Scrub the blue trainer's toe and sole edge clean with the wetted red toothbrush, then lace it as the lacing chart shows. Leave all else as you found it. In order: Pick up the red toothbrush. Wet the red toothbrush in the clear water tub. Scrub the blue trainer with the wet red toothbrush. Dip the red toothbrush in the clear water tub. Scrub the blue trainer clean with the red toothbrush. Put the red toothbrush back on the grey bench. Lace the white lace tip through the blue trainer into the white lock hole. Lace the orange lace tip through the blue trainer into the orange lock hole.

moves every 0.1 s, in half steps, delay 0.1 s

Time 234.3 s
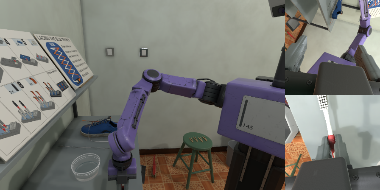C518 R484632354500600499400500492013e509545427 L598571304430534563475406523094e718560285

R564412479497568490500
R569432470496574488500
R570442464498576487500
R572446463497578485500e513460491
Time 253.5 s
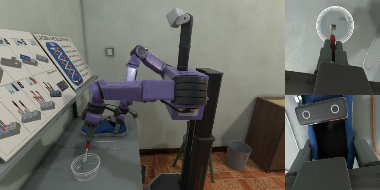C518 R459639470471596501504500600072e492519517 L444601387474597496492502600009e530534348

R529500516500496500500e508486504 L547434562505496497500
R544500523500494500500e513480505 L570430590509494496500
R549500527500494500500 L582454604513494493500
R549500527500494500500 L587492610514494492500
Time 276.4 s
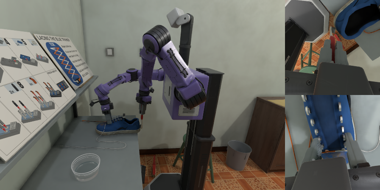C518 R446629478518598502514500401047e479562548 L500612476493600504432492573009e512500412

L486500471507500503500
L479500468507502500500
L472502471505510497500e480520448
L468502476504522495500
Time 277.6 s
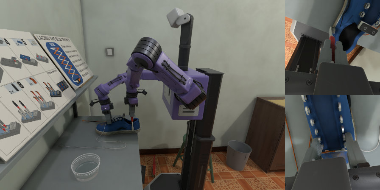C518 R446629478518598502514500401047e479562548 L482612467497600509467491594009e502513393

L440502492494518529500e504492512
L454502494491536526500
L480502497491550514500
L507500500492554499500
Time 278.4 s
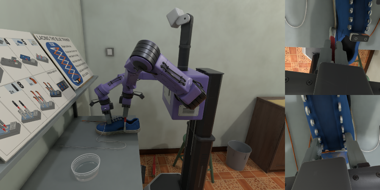C518 R446629478518598502514500401047e479562548 L475612466489599509501491600009e500515391

L577500511501490487500e510486507
L571500510501474494500e518470519
L560500511500454497500
L552500514502438499500
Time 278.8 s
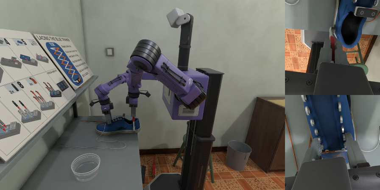C518 R446629478518598502514500401047e479562548 L487612468497599510496490599009e502514392

L543502519500422497500e538442564
L538502522500416500500e544444575
L532502524500420500500
L527500527500436500500
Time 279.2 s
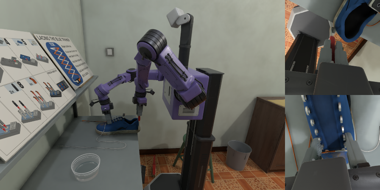C518 R446629478518598502514500401047e479562548 L496612471494599508456490589009e508504402

L519500533498460497500
L513498535497480495500
L502500513498494497500
L495500486503500500500
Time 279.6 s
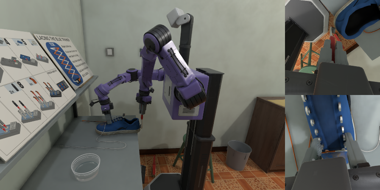C518 R446629478518598502514500401047e479562548 L500612476493600505432491573009e512500413

L486500471506500501500
L479500468507502500500e493506456
L473502473505510497500e481518450
L468502476504522495500e472528444
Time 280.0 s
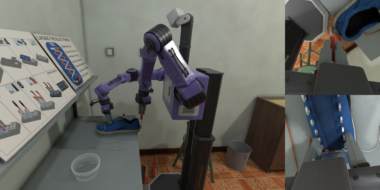C518 R446629478518598502514500401047e479562548 L498612473493599507432490572009e513500409

L464502477502542496500e466540438
L456500477500556500500e462546436
L446500482500558503500
L437500488500548503500
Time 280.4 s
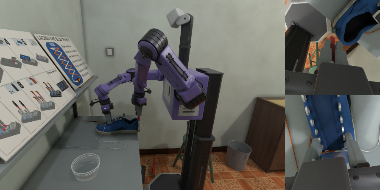C518 R446629478518598502514500401047e479562548 L493612469498599510448490585009e507506399

L424500490500528507500
L417502491502512513500e488518487
L420502491500502520500e497504500
L429502490499502526500e503494508
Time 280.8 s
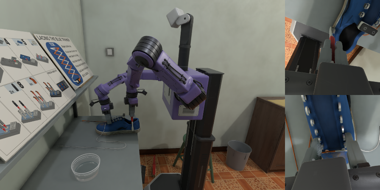C518 R446629478518598502514500401047e479562548 L482612467497600509467490594009e502512394

L445502492494518526500e503494510
L461502494492532523500e498500504
L477502495493530515500e496504501
L488502497496518508500
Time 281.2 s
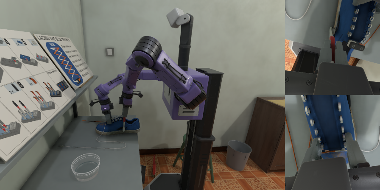C518 R446629478518598502514500401047e479562548 L472612466484598508477489597009e502512395

hold
L498502501500502500500
L498500501
hold
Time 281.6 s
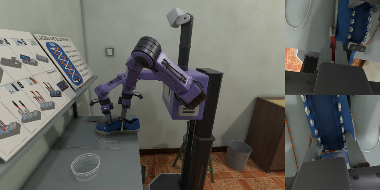C518 R446629478518598502514500401047e479562548 L470612465481598507485490598009e502512395

hold
L506500501498512501500
L515498504496524501500
L530498508499524491500
L546498509502514482500
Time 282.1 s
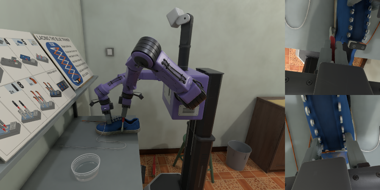C518 R446629478518598502514500401047e479562548 L471612466481598508491490599009e502512395

L563498512504506478500e497510485
L575500512503500480500e501502494
L578500513502490489500e510486507
L573500512501476494500
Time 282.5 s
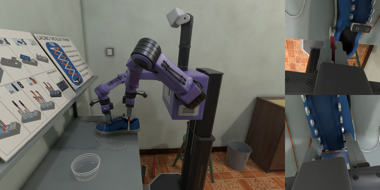C518 R446629478518598502514500401047e479562548 L481612467492599510496490599009e501513393

L561500513503456498500
L552500517502436499500
L542500521502422499500e542448568
L537502525502416499500e545452576
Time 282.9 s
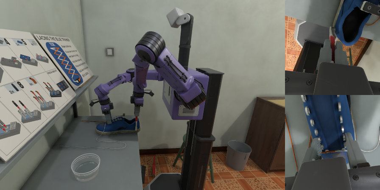C518 R446629478518598502515500401047e479562548 L492612470492599508474490596009e506506399

L531502527502426499500e541462571
L525502529500444500500e534472564
L519500533497466500500e517488554
L510498535496484498500
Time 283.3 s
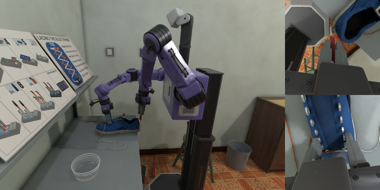C518 R446629478518598502515500401047e479562548 L498612474489599504436490576009e513499412

L502500513499496498500
L493500487504500502500
L486502471507500503500
L479500468507500500500
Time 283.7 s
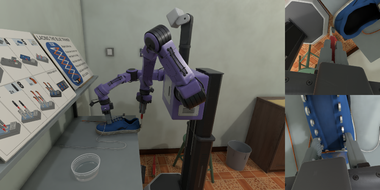C518 R446629478518598502515500401047e479562548 L500612477490600502431492572009e514499416

L473500473505506497500
L467500475505514497500
L461500476503534498500e468530442
R502510499 L451500476500552503500e465536441
